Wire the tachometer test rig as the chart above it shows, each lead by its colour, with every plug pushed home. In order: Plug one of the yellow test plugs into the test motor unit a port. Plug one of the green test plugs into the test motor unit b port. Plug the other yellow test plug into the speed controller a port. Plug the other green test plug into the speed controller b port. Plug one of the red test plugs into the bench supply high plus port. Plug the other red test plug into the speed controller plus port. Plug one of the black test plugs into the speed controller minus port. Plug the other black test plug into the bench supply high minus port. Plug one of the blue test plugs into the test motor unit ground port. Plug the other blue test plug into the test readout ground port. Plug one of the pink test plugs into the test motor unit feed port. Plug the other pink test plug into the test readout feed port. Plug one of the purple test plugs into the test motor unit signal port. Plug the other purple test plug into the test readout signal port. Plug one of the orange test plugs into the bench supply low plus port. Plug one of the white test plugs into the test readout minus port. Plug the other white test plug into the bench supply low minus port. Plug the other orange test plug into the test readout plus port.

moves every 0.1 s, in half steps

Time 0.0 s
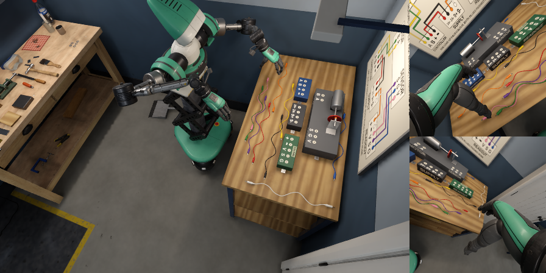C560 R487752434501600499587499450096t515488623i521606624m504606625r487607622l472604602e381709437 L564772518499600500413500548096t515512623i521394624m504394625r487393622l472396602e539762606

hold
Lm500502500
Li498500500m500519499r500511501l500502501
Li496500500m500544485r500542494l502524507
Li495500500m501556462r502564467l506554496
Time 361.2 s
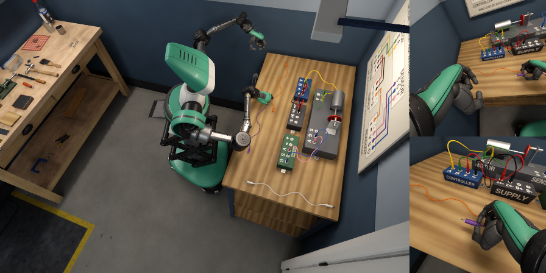C560 R562826509514588545594503465000t517535607i519556608m506544565r490541558l479540553e513795413 L551777567496594466400497504009t517470607i518436608m506457575r490460566l478461560e461777609

R500466500i500497499r499501499l500501500
R500482500
hold
hold
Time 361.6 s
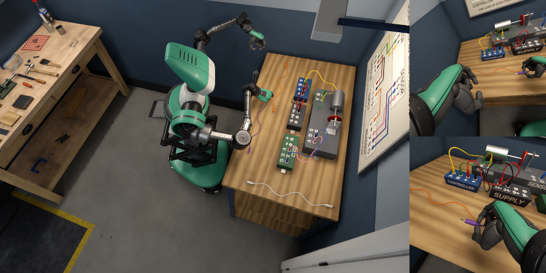C560 R562822509514588545594503465000t517536606i519556608m506544565r490542557l478541553e514792413 L551778567496594466400497504009t517470607i518436608m506457575r490460566l478461560e461777609

hold
hold
R506478492494496501500t501505498i501495497
R514454481488490503500m500501499r500501499l500500499
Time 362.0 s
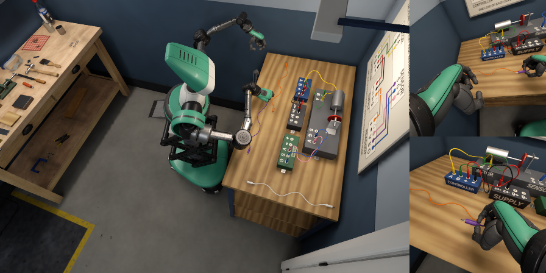C560 R563820509513589544594503466000t517536606i519556608m506544565r490542557l478541553e514791413 L551778567496594466400497504009t517470607i518436608m506457575r490460566l478461560e461777609

R522430469481484506500i501494497m500501498
R527416463475480507500i501495497
R529406460474478506500r500501499e507430498
R529406460472478504500l500501499e505426504
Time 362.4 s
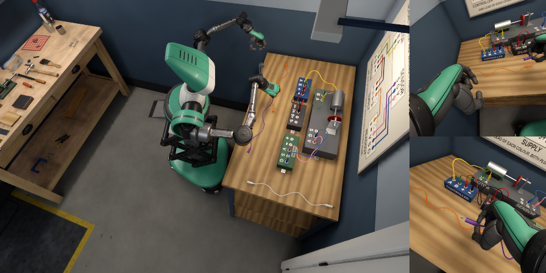C560 R569801500504596527598502480000t518536606i519556608m506545563r490543556l478541552e516779412 L551777567496594466400497504009t517470607i518436608m506457575r490460566l478461560e461777609

R531416458470478503500e502434507
R529434460470476503500i501494497e500446507
R531462458469476502500i501495498
R533482458470478500500t500505498
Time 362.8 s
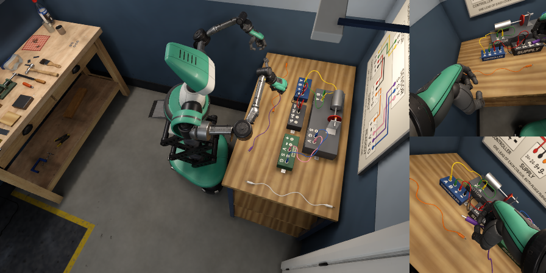C560 R575790490499600505600501496000t518536606i519554607m506545563r490543556l478542551e516768414 L551777567496594466400497504009t517470607i518436608m506457575r490460566l478461560e461777609

R533496458468478499500t500506497i501495498
R533498458470478498500t500507496i501494496
R532500456469476495500t501508496i501493496
R532500456470476493500t501509495i502493496
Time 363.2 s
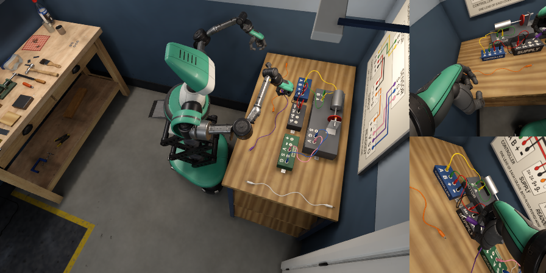C560 R582789480502598483599500513000t518537606i519554607m506545563r490543556l478542551e516764414 L551778567496594466400497504009t517470607i518436608m506457575r490460566l478461560e461777609

R532500456470478493500t501511494i502491495
R531500458470478493500
R531500458470478490500
R532500456471478489500
